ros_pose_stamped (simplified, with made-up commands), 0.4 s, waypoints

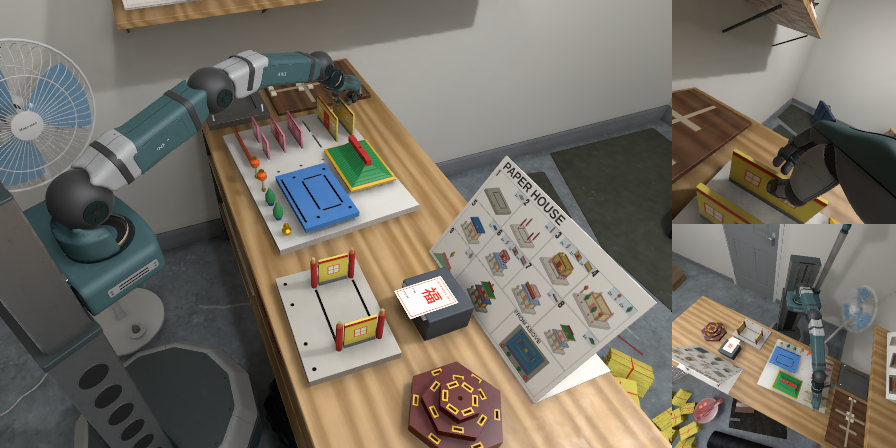R 883 44 111, 17 32 -93, 91 -41 2, 16, tips 15 31 124, 24 62 125, 6 62 125. Base. Camera -138 -802 928, 53 45 -72, 66 -75 1
pose: {position: {x: 0.8828, y: 0.0438, z: 0.1109}, orientation: {x: -0.824, y: -0.535, z: -0.162, w: 0.091}}
gripper: {position: 0.0164}
thumb: {thumb_x: 0.0150, thumb_y: 0.0310, thumb_z: 0.1244}
index: {index_x: 0.0238, index_y: 0.0623, index_z: 0.1254}
middle: {middle_x: 0.0064, middle_y: 0.0624, middle_z: 0.1253}
base: {forward: 0.0000, left: 0.0000, turn_left: 0.000}

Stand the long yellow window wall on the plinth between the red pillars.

pose: {position: {x: 0.8812, y: 0.0451, z: 0.0607}, orientation: {x: -0.824, y: -0.535, z: -0.163, w: 0.090}}
thumb: {thumb_x: 0.0146, thumb_y: 0.0303, thumb_z: 0.1244}
middle: {middle_x: 0.0064, middle_y: 0.0619, middle_z: 0.1253}
